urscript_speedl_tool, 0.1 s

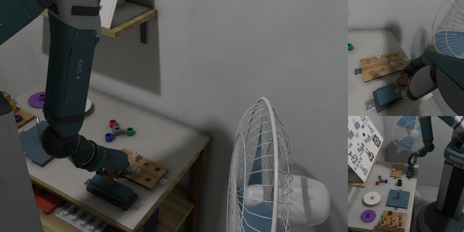R -134 697 702, -17 91 37, 98 11 16, 24, tips 15 27 124, 24 66 125, 6 66 125. Camera 785, 3 59 81, 100 -4 0

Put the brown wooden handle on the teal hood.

speedl(in_tool([-0.007, 0.007, 0.028, 0.00, 0.00, 0.00]), a=5)
rq_move(234)
set_thumb([0.000, 0.000, 0.000])
set_index([0.000, 0.000, 0.000])
set_middle([0.000, 0.000, 0.000])
